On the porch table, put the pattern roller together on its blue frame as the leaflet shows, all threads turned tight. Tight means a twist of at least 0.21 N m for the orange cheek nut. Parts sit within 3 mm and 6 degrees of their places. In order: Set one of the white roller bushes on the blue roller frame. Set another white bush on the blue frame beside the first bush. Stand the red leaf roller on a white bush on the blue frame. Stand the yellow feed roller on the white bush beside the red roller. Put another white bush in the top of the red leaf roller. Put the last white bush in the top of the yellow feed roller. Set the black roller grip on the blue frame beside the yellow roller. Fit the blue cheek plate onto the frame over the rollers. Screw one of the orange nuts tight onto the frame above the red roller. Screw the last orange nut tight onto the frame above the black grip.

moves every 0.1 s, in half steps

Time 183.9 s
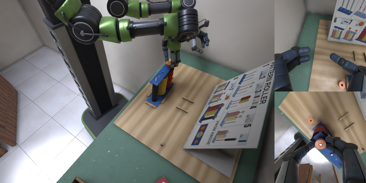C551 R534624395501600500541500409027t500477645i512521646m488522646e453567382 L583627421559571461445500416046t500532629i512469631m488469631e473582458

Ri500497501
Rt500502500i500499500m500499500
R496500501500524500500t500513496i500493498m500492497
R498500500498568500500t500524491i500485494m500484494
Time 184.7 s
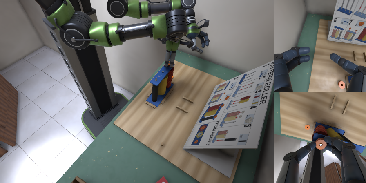C551 R534624395499600499466499406019t500481644i512517645m488518646e444572382 L583627421559571461445500416046t500532629i512469631m488469631e473582458

R498498498500636498500m500484494
R498498498500636498500
R498496500501614496500t500510497i500493498m500492498
R498496500499570496500t500500501i500499500m500499500
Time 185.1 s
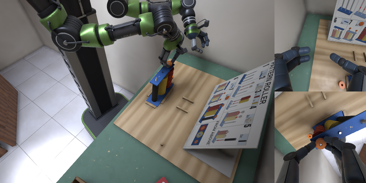C551 R534624395499600500412499453020t500481644i512518646m488519646e434577385 L583627421559571461445500416046t500532629i512469631m488469631e473582458

R496496501499506496500t500499500i500501500m500501500
R496498501500442498500t500498500i500502500m500502500
R496500502500394500500
R498500502500372500500
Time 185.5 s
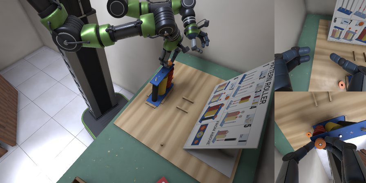C551 R534624395499600499432499426025t500477645i512520646m488520646e435576384 L583627421559571461445500416046t500532629i512469631m488469631e473582458

R498498502502364500500t500500499m500501500
R498496500502362500500
R496496501502360500500
R496496501502360500500
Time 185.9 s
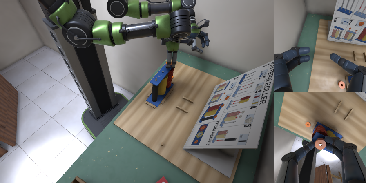C551 R534624395501600499508499400026t500477644i512520646m488521646e447570382 L583627421559571461445500416046t500532629i512469631m488469631e473582458

R496496501502386502500t500501502i500498501m500497501
R496496501502432502500t500499501i500500501m500499500
R496498501t500509498i500492498m500491498
Rt500521491i500483493m500482493
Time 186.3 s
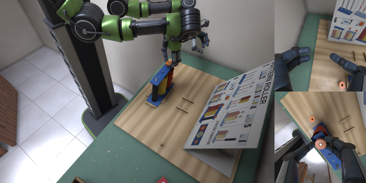C551 R534624395500600500547500412021t500479644i512518646m488519646e455565382 L583627421559571461445500416046t500532629i512469631m488469631e473582458

R496498501500526500500
R498498500498570500500t500515495i500487496m500486495
R498498500500608500500t500514495
R498498500500628500500
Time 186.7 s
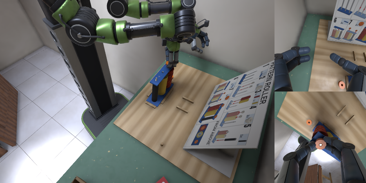C551 R534624395500600499506499400020t500480644i512517646m488518646e450568382 L583627421559571461445500416046t500532629i512469631m488469631e473582458

R498498500502634498500t500514495i500488496
R498498500500636498500
R498498500500636498500t500516494i500487495m500485495
R498498500500636498500t500517494i500486495
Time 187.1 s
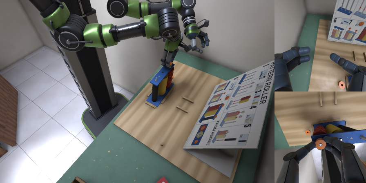C551 R534624395499600499432498427019t500480644i512517646m488518646e438575383 L583627421559571461445500416046t500532629i512469631m488469631e473582458

R498496500501612496500t500509498i500493498m500492498
R498496502501570496500t500499500i500499500m500500499
R498498502500508498500t500498500i500501500m500501500
R496498502498442500500t500497500i500502500m500502500
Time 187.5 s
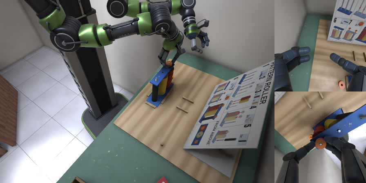C551 R534624395500600500411500454024t500478644i512519647m488520646e432577385 L582627421559571461445500416046t500532629i512469631m488469631e473582458

R496500502498396500500t500498500i500502500m500502500
R498500500500372498500
R498498500502364498500i500501499
R498496500502364500500t500501500m500502500
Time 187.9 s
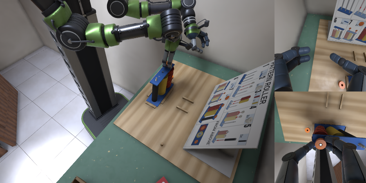C551 R534624395500600499466499406027t500477644i512520646m488521647e440574383 L583627421559571461445500416046t500532629i512469631m488469631e473582458

R496496501502388502500t500502501i500497500m500497500
R496496501502432502500m500496500
Rt500503501
Rt500503499i500498499m500497499
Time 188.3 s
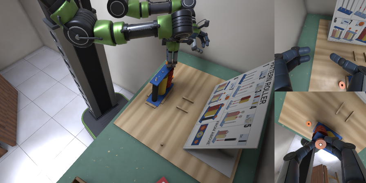C551 R534624395500600500505500400023t500478646i512519647m488520647e448570382 L583627421559571461445500416046t500532629i512469631m488469631e473582458

Rt500511496i500491497m500491497
Rt500518492i500486494m500485494
Rt500512496i500490497m500490497
Rt500509497i500492498m500492498
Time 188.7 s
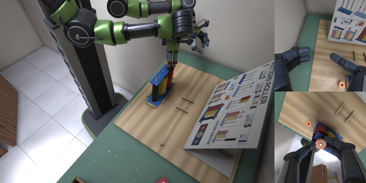C551 R534624395500600500505500400020t500480644i512518646m488518646e448570382 L583627421559571461445500416046t500532629i512469631m488469631e473582458

R496498501500508500500
R496498501500544500500m500492497
R498498500500588500500
R498498500500618500500t500508497i500493497
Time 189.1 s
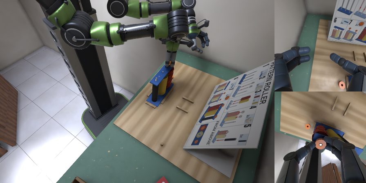C551 R534624395499600499474499403021t500480644i512518646m488519646e445572382 L583627421559571461445500416046t500532629i512469631m488469631e473582458

R498498500500630498500t500509497
R498498500500634498500t500511496i500492497m500491497
R498498500499628496500t500509497i500493498m500493498
R498498500499590496500t500503499i500498499m500498499
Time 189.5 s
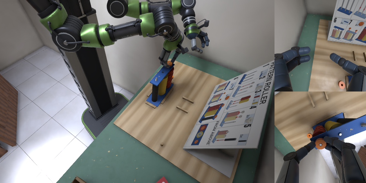C551 R534624395499600500414499449021t500480644i512518646m488518646e434576384 L583627421559571461445500416046t500532629i512469631m488469631e473582458

R498496502499540496500t500499500i500501500m500501500
R496498502500472498500t500497500i500502500m500502500
R496498502500416500500t500496500i500503500m500503500
R498498500500382500500
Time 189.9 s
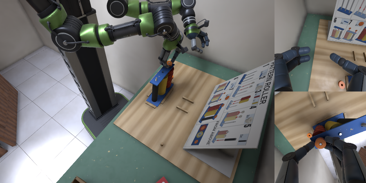C551 R534624395499600499425499434027t500476645i512521646m488521646e434576384 L582627421559571461445500416046t500532629i512469631m488469631e473582458

R498498500502368500500
R498498500502364500500i500503500m500502500
R496496502502370500500t500502501i500497500m500496500
R496496502502410500500t500503501
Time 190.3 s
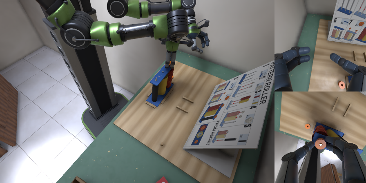C551 R534624395501600499493499400028t500476645i512521646m488521646e445572382 L583627421559571461445500416046t500532629i512469631m488469631e473582458

Rt500503501
Rt500504500i500497500m500501500
R498498500500506502500t500505498i500497499m500496499
R498498498500546500500t500510496i500492497m500491497
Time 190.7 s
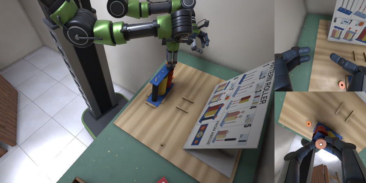C551 R534624395500600500502500400023t500480645i512520646m488520647e448570382 L582627421559571461445500416046t500532629i512469631m488469631e473582458

R498498498500588500500t500511496i500491497m500489497
R498498498500618500500t500511496i500490497m500489496
R498498500500630500500t500512496m500489497
R498498500500632498500
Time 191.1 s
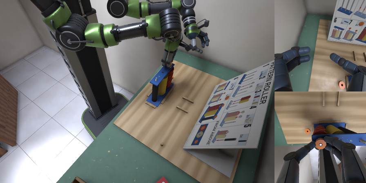C551 R534624395498600499438498421020t500480645i512518646m488518646e439574383 L583627421559571461445500416046t500532629i512469631m488469631e473582458

R498498500499626496500t500514495i500490497m500489496
R498496500499588496500i500489497m500488496
R498496502499546496500t500515494
Rt500514495
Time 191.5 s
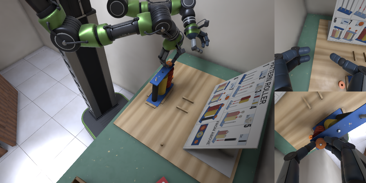C551 R534624395500600500409500459020t500481644i512518646m488518646e432577385 L583627421559571461445500416046t500532629i512469631m488469631e473582458

R498498502500504498500t500511496i500491497m500490497
Rt500509497i500493497m500491497
Rt500510497i500492497
Rt500505499i500496499m500495499
R498498500500502500500t500501500i500499500m500499500
R498498500500484500500t500499500i500501500m500501500
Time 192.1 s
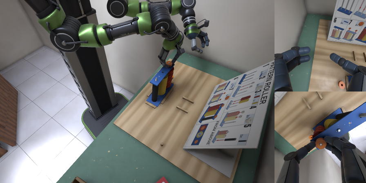C551 R534624395500600500408500460022t500480645i512519646m488520647e432577385 L583627421559571461445500416046t500532629i512469631m488469631e473582458

R496498501500450500500t500497500i500502500m500502500
R496498501500418500500t500496500i500503500m500503500
R496498501500402500500
R498498500502416500500t500510497i500492498m500491497
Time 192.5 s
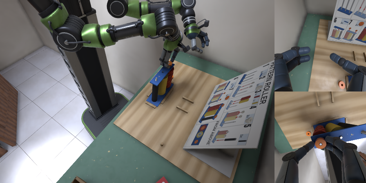C551 R534624395500600499436499423029t500476645i512522646m488522647e436576384 L583627421559571461445500416046t500532629i512469631m488469631e473582458

R498498500502448500500t500523491i500482494m500481493
Rt500503501i500496500m500495500
R496498501500496500500t500505499i500495499m500495499
R496498501500520500500t500516493i500487495m500486495
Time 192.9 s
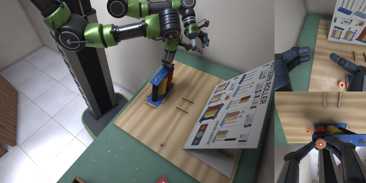C551 R534624395500600500448500415022t500480645i512519646m488519647e439575383 L583627421559571461445500416046t500532629i512469631m488469631e473582458

R498500500500552500500t500527486i500478491m500477490
R498500500500580500500i500480491m500478491
R498498500500596500500t500526487i500478491m500477490
R496498501500582498500
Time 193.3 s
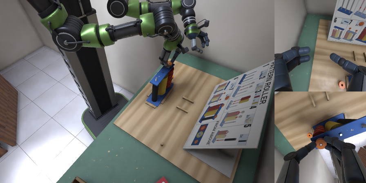C551 R534624395499600500416499446019t500482644i512518646m488518646e434576384 L583627421559571461445500416046t500532629i512469631m488469631e473582458

R496496501499550496500
hold
R498498500500508498500
hold
